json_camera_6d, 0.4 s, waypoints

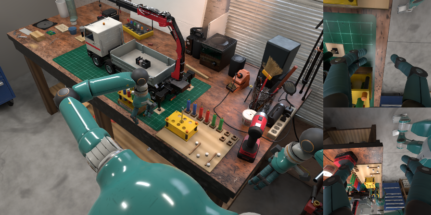R 339 213 860, -25 53 81, -67 51 -54, 110, tips 0 -64 146, 12 63 147, -12 63 147. L -88 46 1221, 0 73 68, -67 50 -54, 55, tips 0 40 145, 12 -31 147, -12 -31 147. Base. Camera 1735, 0 -73 -69
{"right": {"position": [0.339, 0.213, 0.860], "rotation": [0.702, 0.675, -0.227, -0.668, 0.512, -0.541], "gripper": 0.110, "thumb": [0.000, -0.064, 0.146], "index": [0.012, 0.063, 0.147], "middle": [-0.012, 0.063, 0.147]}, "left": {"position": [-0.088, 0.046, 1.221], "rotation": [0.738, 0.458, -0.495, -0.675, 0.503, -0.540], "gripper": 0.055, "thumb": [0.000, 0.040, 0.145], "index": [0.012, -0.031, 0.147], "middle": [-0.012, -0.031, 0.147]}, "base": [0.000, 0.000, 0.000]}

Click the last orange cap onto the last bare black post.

{"right": {"position": [0.339, 0.213, 0.860], "rotation": [0.702, 0.675, -0.227, -0.668, 0.512, -0.541], "gripper": 0.110, "thumb": [0.000, -0.064, 0.146], "index": [0.012, 0.063, 0.147], "middle": [-0.012, 0.063, 0.147]}, "left": {"position": [-0.085, 0.041, 1.227], "rotation": [0.732, 0.462, -0.500, -0.681, 0.499, -0.536], "gripper": 0.024, "thumb": [0.000, 0.021, 0.145], "index": [0.012, -0.019, 0.147], "middle": [-0.012, -0.018, 0.147]}, "base": [0.000, 0.000, 0.000]}
